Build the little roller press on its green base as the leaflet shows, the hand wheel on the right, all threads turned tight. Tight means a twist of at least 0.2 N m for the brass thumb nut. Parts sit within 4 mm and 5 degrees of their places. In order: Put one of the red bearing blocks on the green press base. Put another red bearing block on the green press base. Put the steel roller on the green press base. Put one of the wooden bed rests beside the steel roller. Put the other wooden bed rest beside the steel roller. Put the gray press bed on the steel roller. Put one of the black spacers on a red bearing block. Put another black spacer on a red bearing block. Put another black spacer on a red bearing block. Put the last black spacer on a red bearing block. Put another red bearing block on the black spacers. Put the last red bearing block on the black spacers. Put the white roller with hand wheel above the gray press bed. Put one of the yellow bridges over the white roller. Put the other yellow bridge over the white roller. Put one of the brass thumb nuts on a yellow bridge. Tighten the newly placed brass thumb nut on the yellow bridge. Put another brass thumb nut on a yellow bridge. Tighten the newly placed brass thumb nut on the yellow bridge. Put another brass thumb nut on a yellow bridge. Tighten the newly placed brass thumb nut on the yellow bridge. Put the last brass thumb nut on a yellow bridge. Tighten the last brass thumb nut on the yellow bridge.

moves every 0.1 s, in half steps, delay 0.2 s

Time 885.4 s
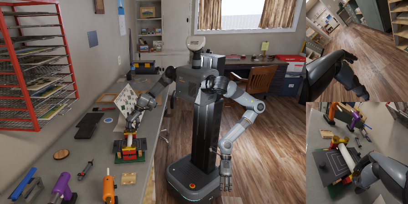C523 R464676534501600500409501459016t517531623i525563624m506564624r486542556e491659631 L601733469500600500518500598096t517513622i529394623m506393625r482393621e670643541

R497496501502544501500
R499496502501518503500
hold
R498496503
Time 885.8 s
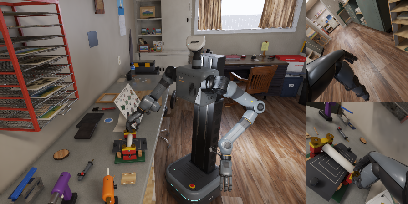C523 R464676534500600500401500485016t517531623i525563624m506564624r486542556e494661622 L601733469500600500518500598096t517513622i529394623m506393625r482393621e670643541

R499500502500500500500
hold
hold
hold
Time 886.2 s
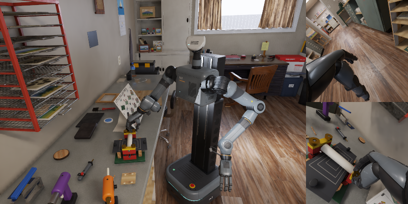C523 R463676534500600500401500486017t517531623i525563624m506564624r486542556e495661622 L601733469500600500518500598096t517513622i529394623m506393625r482393621e670643541

hold
Rt502516495i499492498m500493497
Rt500499500i500499500m500499500
Ri500501500m500501500
Rt500499500i500501500m500502500
R502500501t500499500i500502500m500502500
R502500501t500499500i500503500m500503500
Rt500494500i501506500m500505500r500499504
Rt500495500i501506500m500503500r500499505
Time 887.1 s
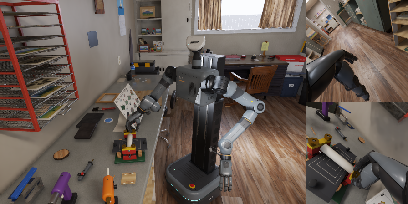C523 R463675534500600500401500486022t517527624i525566625m506567625r486542556e495661622 L601733469500600500518500598096t517513622i529394623m506393625r482393621e670643541

Ri500503500m500502500r500500506
Rt500499500r500499506
R501498498i500499500r500499505 L502500501
R501496498501498498500i500499500
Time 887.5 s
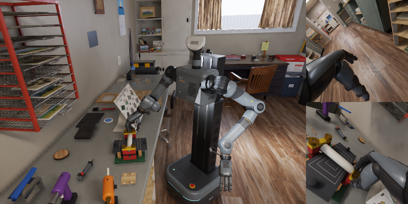C523 R463676534500600500401500486032t517523624i526572625m506570625r487541563e495661622 L601733469500600500518500598096t517513622i529394623m506393625r482393621e670643541

R500496500501476498500 L500500500
R500500500500438500500r500500501
R499500502500414500500
R500500504498406499500
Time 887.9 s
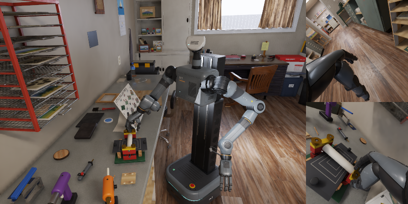C523 R464675534500600501404501472032t517522624i526571625m506570625r487540566e493660627 L601733469500600500518500598096t517513622i529394623m506393625r482393621e670643541

R501500503498404499500
R500500500498404499500
R500500500498404499500
R499500502498404499500
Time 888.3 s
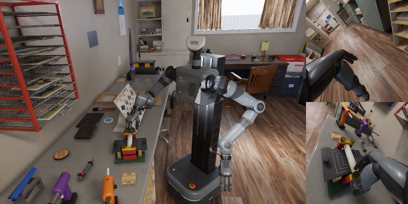C523 R464675534500600501454501411032t517522624i526571625m506570625r487540567e487654640 L601733470500600500518500598096t517513622i529394623m506393625r482393621e670643541

R496500502498404499500
R496498502498404499500
R497498501498404499500
R498498499501404498500
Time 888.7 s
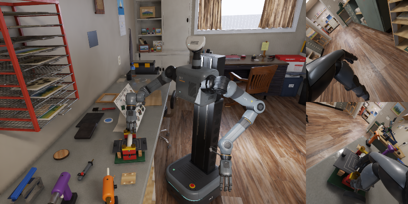C523 R464675534500600501516501401032t517522624i526571625m506570625r487540567e479644640 L601733470500600500518500598096t517513622i529394623m506393625r482393621e670643541

R500498500501426498500
R500498500499464497500
R502500501
R502500501500500500500
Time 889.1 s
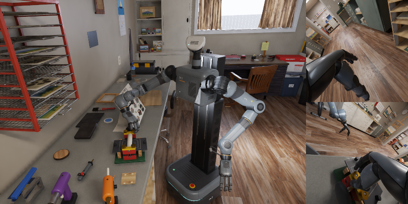C523 R464675534500600500570500428032t517522624i526571625m506570625r487540567e475639631 L601733469500600500518500598096t517513622i529394623m506393625r482393621e670643541

R500500500
Rt500505500i499495500m500495500
R500498500500504500500
Rt500505500i499494500m500495500
